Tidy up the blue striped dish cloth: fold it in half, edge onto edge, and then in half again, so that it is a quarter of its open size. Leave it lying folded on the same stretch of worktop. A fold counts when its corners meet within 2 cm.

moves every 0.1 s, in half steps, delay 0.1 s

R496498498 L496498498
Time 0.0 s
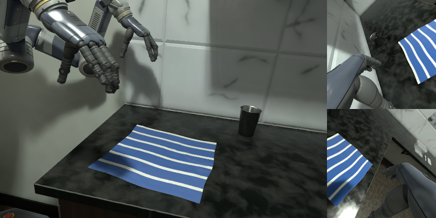C520 R463532362500600500598500478096t515488623i521606624m504606625r487607622l472604602e398528410 L480531459500600500402500522096t515512623i521394624m504394625r487393622l472396602e427547490

Lm500502500
Li498500500m500519499r500511501l500502501
R498500500 L498498500i496500500m500544485r500542494l502524507
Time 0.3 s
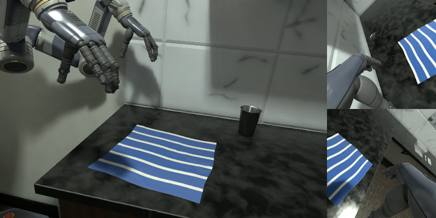C520 R463532362500600500598500478096t515488623i521606624m504606625r487607622l472604602e398528410 L480531459500600500402500522096t515512623i521394624m504399625r488396622l472396603e427547490

Li495500500m501555462r502563467l506554496
Lm502541456r503551448l507561468
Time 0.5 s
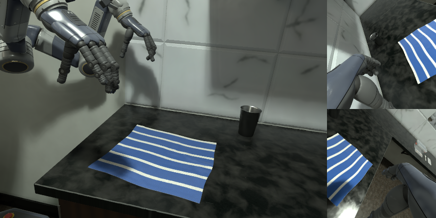C520 R463532363500600500598500478096t515488623i521606624m504606625r487607622l472604602e398528410 L480531459500600500402500522080t515512623i517394624m504439609r488437614l474423609e427547490

Li498500500m502518469l505539455
Lm501504487l501511465
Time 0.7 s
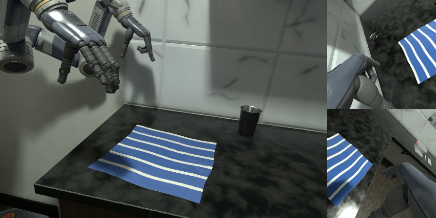C520 R463532363500600500598500478096t515488623i521606624m504606625r487607622l472604602e398528410 L480531459500600500402500522071t515512623i516396624m506456581r490460575l479462577e427547490

Lm500501494l500499484
Lm500500495r500499495l500499494
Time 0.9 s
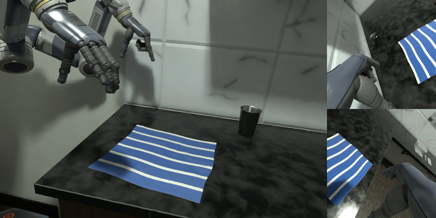C520 R463532363500600500598500478096t515488623i521606624m504606625r487607622l472604602e398528410 L480531459500600500402500522072t515512623i516395624m506456578r490461571l478461563e427547490

Rm500498500 Ll501500497
Ri498500500m500481499r500489501l500498501
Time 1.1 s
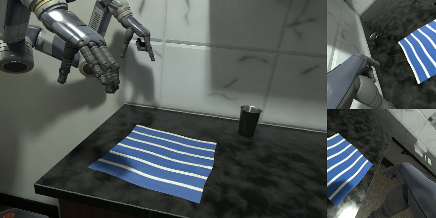C520 R463532363500600500598500478096t515488623i521606624m504606625r487607622l472604602e398528410 L480531459500600500402500522072t515512623i515395624m506456575r490460568l478461561e427547490

Ri496500500m500456485r500458494l502476507
Ri495500500m502445462r502437467l506446496
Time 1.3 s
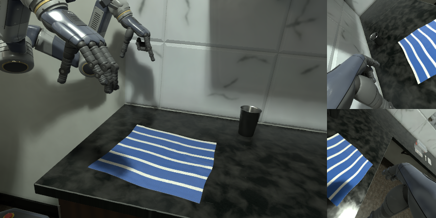C520 R463532363500600500598500478091t515488623i519606624m504584623r487590622l472598605e398528410 L480531459500600500402500522072t515512623i515394624m506456574r490460566l479461560e427547490

Rm502459456r503449447l507439468
Ri498500500m502482469r502477457l505461455
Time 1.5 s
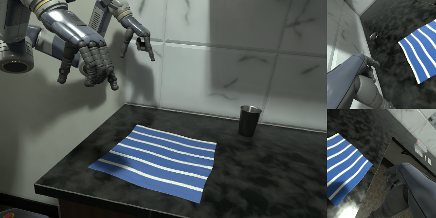C520 R463532363500600500598500478076t515488623i517605624m505553599r488550603l476563606e398528410 L480531459500600500402500522072t515512623i515394624m506456574r490460566l479461560e427547490

Rl501489465
Rm500499494r500500496l500501484
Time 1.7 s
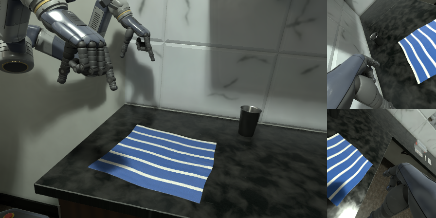C520 R463532363500600500598500478071t515488623i516605624m506544579r490540571l479538566e398528410 L480531459500600500402500522072t515512623i515394624m506456574r490460566l479461560e427547490

Rt500501500i500499500m500500495r500500495 Lt500499500i500501500
R502508500t500509501i500491501l501500497 L503508490t500491502i500509502e498504504
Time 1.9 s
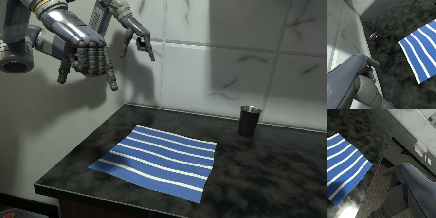C520 R463532363500600500598500478071t515488623i516605624m506543577r490540570l478539562e398528410 L480531459500600500402500522072t515512623i515395624m506456574r490460566l479461560e427547490

R508524503500502498500t500513501i500489501 L510524481500502498500t500488501i500512501e491508509
R517544506502504498500t500515501i500485501 L519542470500504500500t500485501i500515501e487518505
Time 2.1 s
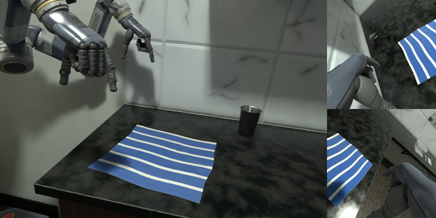C520 R464534363500600500597500478059t515496624i516597625m506544574r490540567l479539560e397530410 L481534457500600500402500522060t515505625i516403625m506456574r490460566l479461560e426547491

R525560511502506500500t500513500i500486500 L528560459500506500500t500489500i500512500
R531570511500506500500t500513500i500487500 L533572449500506500500t500489500i500512500
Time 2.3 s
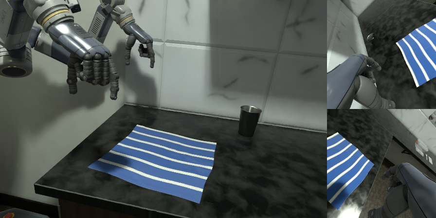C520 R467541364500600501597500476046t515504624i516588625m506544574r490540566l479539560e396533410 L485540453500600500403500524047t515496625i516412625m506456574r490460566l479461560e425550490

R533576512500506500500t500508500i500493500r500501499l500500499 L536576447500506500500t500495500i500505500
R533576514500508500500t501521498i501481498m500500497r500500498l500500498 L538576448500508498500t500495500i500505500
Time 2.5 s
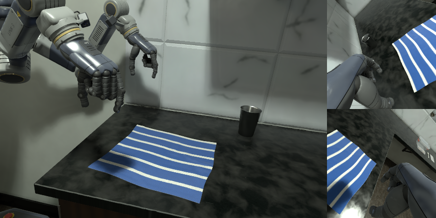C520 R470547365500600500597500474037t515510624i516582625m506544574r490540566l479539560e395536410 L488547449499600500403499526040t515492625i516417625m506456574r490460566l479461560e424552489

R533576515500508498500t500505500i500495500m501500500r500501500l500500499e484536496 L538576448500508498500t500497500
R533576515500506498500t501516498i501485498m500500498r500501498l500501498e486532497 L536578447500506498500t500497500
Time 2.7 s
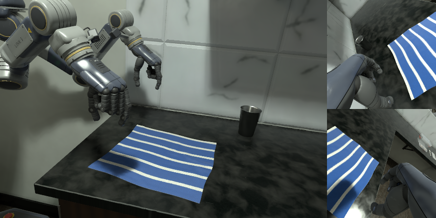C520 R475557367500600501595500470020t516522624i516571624m506544572r490540565l479539559e392542409 L493557442500600500404500530037t515490625i516419625m506456574r490460566l479461560e422557485

R533578515500506500500t499492501i499509501m500500502r500500501l500500501e491530491 L536578447500506498500t499500500i500502500
R533576513500506500500e493528487 L537574450500506498500t500493499i500508499m500500499r500500498l500499498
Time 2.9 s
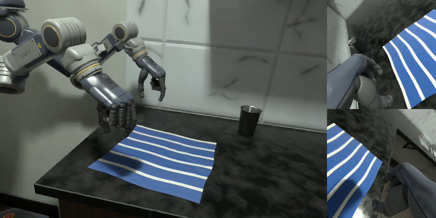C520 R478564369500600501595500469017t516524623i516569624m506544573r490541565l478539558e392544409 L496564438500600500405500531035t515488625i516420625m506456574r490460566l479461560e422559483

R531572511500506498500e495524485 L535572449500506500500t500498500i499500500m500500501r500500499l500500499
R525560511500506498500 L529562457500506498500m500500501
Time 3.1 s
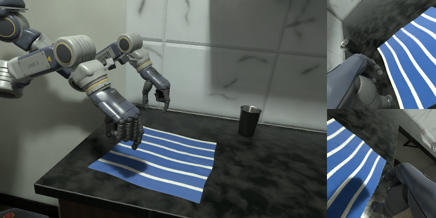C520 R482572371500600500594501467029t515516625i515578625m506543574r490540566l478539559e391547408 L501572432500600501406499534030t515486624i516424625m506456574r490460565l479461559e421560480

R519546508 L521546468498504498500r500500501l500500501
R510526503500504500500 L512526481498502498500i500498500
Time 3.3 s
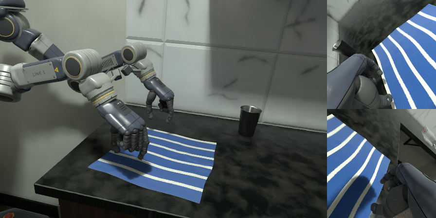C520 R485579372500600501594500465032t515514625i515580625m506544574r490540566l478539560e390549407 L504579428500600501407500536032t515486624i515421625m506456575r490460565l479461559e421561477

R502510500 L503508492
hold
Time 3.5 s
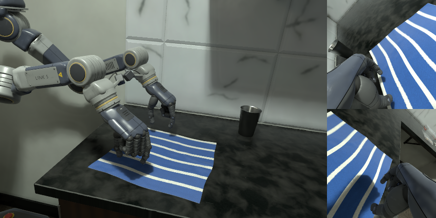C520 R486581372499600501593501463033t515514625i515580625m506544574r490540566l478539560e390550406 L505582426500600500407500536033t515486625i515420625m506456575r490460566l479461560e421561476

L498498500500500500500
L498498500
hold
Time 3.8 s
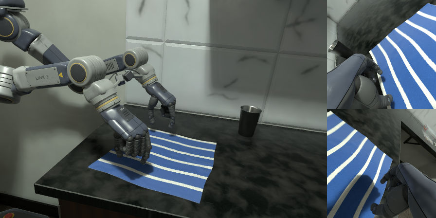C520 R486581372500600501593501463033t515514625i515580625m506544574r490540566l478539560e390550406 L505582426500600500407500536033t515486625i515420625m506456575r490460566l479461560e421561476

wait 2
R496496498 L496496498
L494494497
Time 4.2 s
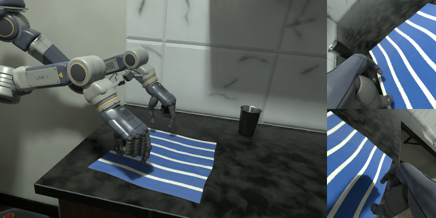C520 R486581372500600500593501463033t515514625i515580625m506544574r490540566l478539560e390550406 L505581426500600500407500536033t515486625i515420625m506456575r490460566l479461560e421561476

L496496498
hold
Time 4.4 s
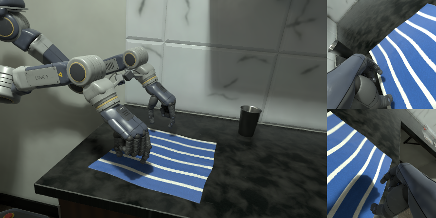C520 R486581372500600501593500463033t515514625i515580625m506544574r490540566l478539560e390550406 L505581426500600500407500536033t515486625i515420625m506456575r490460566l479461560e421561476

hold
R511506487498500498500 L516504498
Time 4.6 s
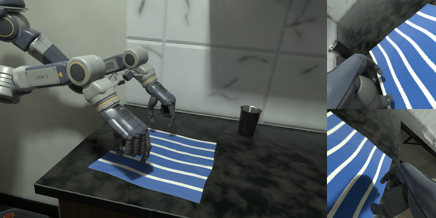C520 R486581372500600501593500463033t515514625i515580625m506544574r490540566l478539560e390550406 L505581426500600500407500536033t515486625i515420625m506456575r490460566l479461560e421561476

R527514475 L536512498
R531520469 L545520497
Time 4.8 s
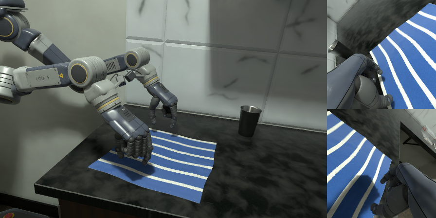C520 R489583370500600500593499464033t515514625i515580625m506544574r490540566l478539560e393550403 L509583426500600500407500536033t515486625i515420625m506456575r490460566l479461560e423559475

R529522471 L541524496
R520526480 L528524497
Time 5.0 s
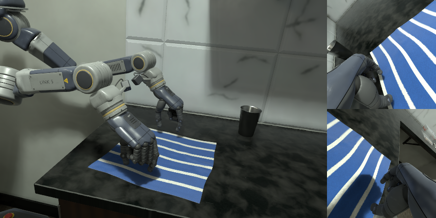C520 R492585367500600500593500464033t515514625i515580625m506544574r490540566l478539560e394550402 L513585426500600500407500536033t515486625i515420625m506456575r490460566l479461560e424558474

R511524489 L514524499
R503520494 L504520500
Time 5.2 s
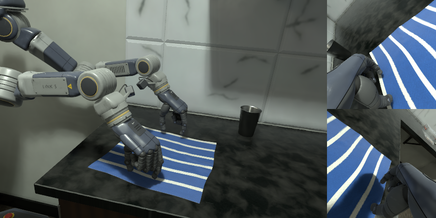C520 R494588365500600500593500463033t515514625i515580625m506544574r490540566l478539560e396550398 L516588426500600500407500536033t515486625i515420625m506456575r490460566l479461560e426557472

R498514498 L498514500
R498508498 L498506498
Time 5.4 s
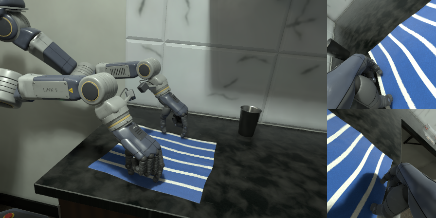C520 R494590365500600500593500464033t515514625i515580625m506544574r490540566l478539560e396551398 L517590426500600500407500536033t515486625i515420625m506456575r490460566l479461560e425557472

R498502498500498500500
hold
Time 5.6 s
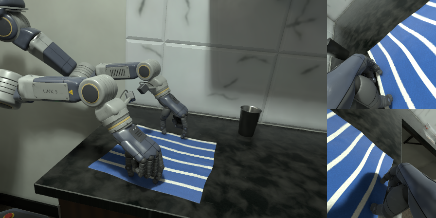C520 R494591365500600500593499464033t515514625i515580625m506544574r490540566l478539560e396551398 L517590426500600500407500536033t515486625i515420625m506456575r490460566l479461560e425557471

hold
L496500500
R498500500t500499500 L496502500
R498502500 L498504500
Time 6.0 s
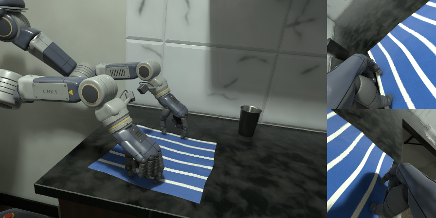C520 R494591365500600500593500464033t515514625i515580625m506544574r490540566l478539560e396551398 L517591426500600500407500536033t515486625i515420625m506456575r490460566l479461560e425557472

L498508500
R498504500
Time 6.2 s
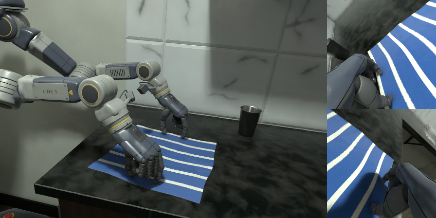C520 R494591365500600500593500464033t515513625i515580625m506544574r490540566l478539560e396551398 L517591426500600500407500536033t515487625i515420625m506456575r490460566l479461560e425557471

R498506500
L498510500
Lt500501500
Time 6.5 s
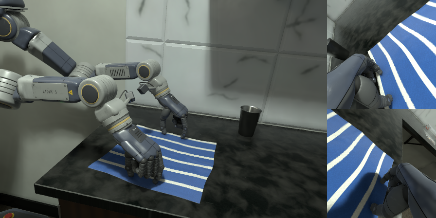C520 R494591365500600500593500464033t515514625i515580625m506544574r490540566l478539560e396551397 L517591426500600500407500536033t515487624i515420625m506456575r490460566l479461560e425557471

hold
Rt501499499 L496508500
hold
R498506500
Ri500501500 Lt501500500
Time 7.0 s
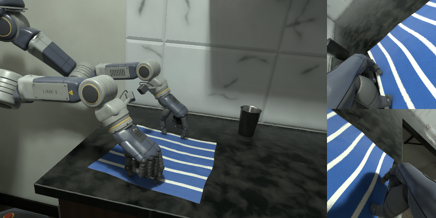C520 R494591365500600500593499464033t515513624i515580625m506544574r490540566l478539560e396551397 L517591426500600500407500536034t515487624i515420625m506456575r490460566l479461560e425557471

Rt501500501
Li501500500
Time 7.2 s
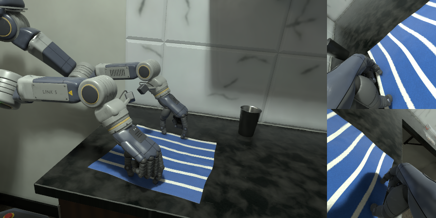C520 R494591365501600500593499464034t515513624i515580625m506544574r490540566l478539560e396551397 L517591426500600500407500536033t515487624i515420625m506456575r490460566l479461560e425557471

Rt501504501i500496500 Lt501496500i501504500
Rt500505500 Lt500495500i500505500
Ri500495500
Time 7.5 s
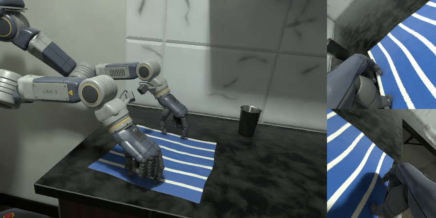C520 R494591365500600500593500464032t515514624i515578625m506544574r490540566l478539560e396551397 L517591426500600500407500536032t515486624i515421625m506456575r490460566l479461560e425557471

Rt500505500i500495500 Li500505500
R498504498t500504500i500495500 Lt500496500i500505500
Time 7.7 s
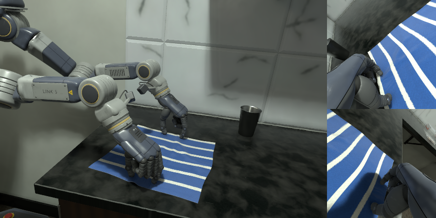C520 R494591365500600500593500464029t515516624i515576625m506544574r490540566l478539560e396551397 L517591426500600500407500536029t514484624i515424625m506456575r490460566l479461560e425557471

Rt500504500i500495500 Li500505500
Rt500504500i500495500 L498506500t501496500i500505500
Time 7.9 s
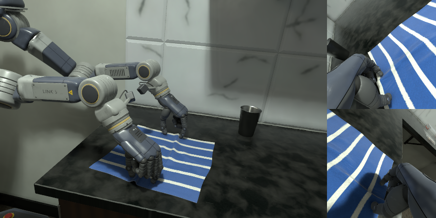C520 R494591365500600500593500464026t515518624i515573626m506544574r490540566l478539560e396551397 L517591426500600500407500536026t514483624i515426625m506456575r490460566l479461560e425557471

R498506500t500504500i500495500 Lt501495500i500505500
Rt500504500i500494500 Li500505500
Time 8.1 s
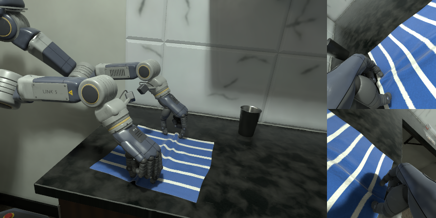C520 R495591365501600500593499464023t515519624i515572626m506544574r490540566l478539560e396551397 L517591426500600500407500536023t515481624i515428625m506456575r490460566l479461560e425557471

Rt500504500i500494500 Lt500496500i500505500
Rt500504500i500493500 Lt500496500i500505500
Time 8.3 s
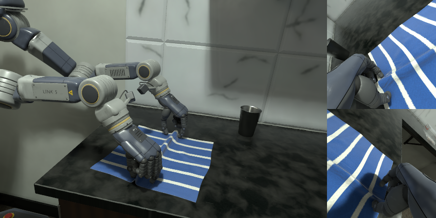C520 R495591365501600500593499464020t515521624i515570626m506544574r490540566l478539560e396551397 L517591426501600500407501536020t515479624i515431626m506456575r490460566l479461560e425557471

Rt500504500i500492499 Lt500496500i500505500
Rt500504500i500491499 Lt500495500i500506500
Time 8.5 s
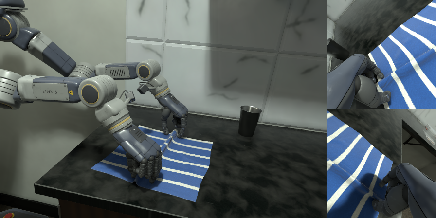C520 R495591365501600500593499464018t515523624i515568626m506544574r490540566l478539560e396551397 L517590426501600500407501536018t515478624i515433626m506456575r490460566l479461560e425557471

Rt500505500i501492499 Lt500495500i500506500
R496506500i501494500 Lt500495500i501506500
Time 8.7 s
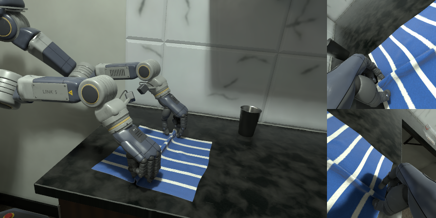C520 R494591365501600500593499464012t515525624i515561625m506544574r490540566l478539560e396551397 L517590426501600500407501536013t515475624i515437626m506456575r490460566l479461560e425557471

Rt500505500i500495500 Lt500495500i501506500
R498504498t500505500i500495500 Lt500495500i501506500
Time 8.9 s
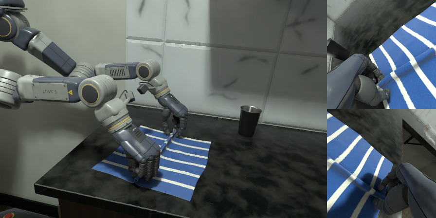C520 R494591365500600500593499464009t515527624i516559626m506544574r490540566l478539560e396551397 L517590426501600500407501536009t515472624i516440626m506456575r490460566l479461560e425557471

Rt500505500i500494500 Lt500495500i501506500
Rt500505500i501494500 L496508502t500495500i501507500
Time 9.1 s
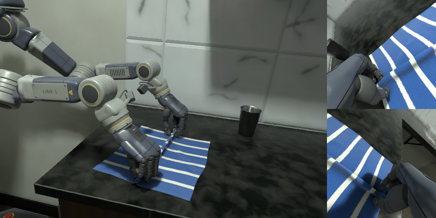C520 R494591365501600500593499464005t515530625i516557626m506544574r490540566l478539560e396551397 L517590426501600500407501536004t515469624i516443626m506456575r490460566l479461560e425557471

R496504500t500505500i501493499 Lt500495500i501507499
Rt500505500i501492498 Lt500495500i501507499
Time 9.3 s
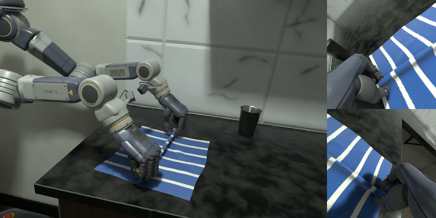C520 R495591365501600500593499464002t515532625i516555626m506544574r490540566l478539560e396551397 L517590426501600500407501536001t515467625i516445626m506456575r490460566l479461560e425557471

Rt500505500i501494498 Lt500495500i501506498
Rt500506500 Lt500495500
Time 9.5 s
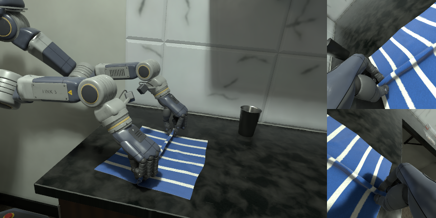C520 R494591365500600500593499464000t515534625i517550625m506544574r490540566l478539560e396551398 L516590426501600500407501536000t515465625i517449626m506456575r490460566l479461560e425557471

R500506500t500506499 Lt500497499i500503499
Rt500506499 L498508500t500491497i501508497m500500498r500500499l500500499
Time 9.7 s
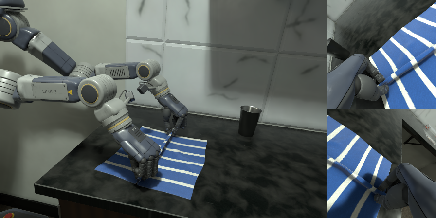C520 R494591365500600500593500464000t515536625i517550625m506544574r490540566l478539560e396551397 L517590426501600500407501536000t515465625i517450625m506456575r490460566l479461560e425557471

Rt501507498m500500499r500500499 Lt501486496i502512495m500500497r500500497l500500497
Rt501511496i501492497m500500497r500500497l501501498 Lt501485496i502513495m500500497l501500497
R498504498t502513496i502490497 Lm500500497r500500497
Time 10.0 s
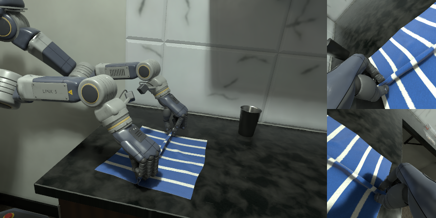C520 R494591365500600500593500464000t515536625i517551625m506544574r490540566l478539560e396551397 L517590426501600500407500536000t515465625i517451625m506456573r490460565l479461558e425557471

Rm500500497r500500497l501501497 Lm500500497r500500497l501499498
Rt501512496m500500497r500500497 Lm500500497l500500498
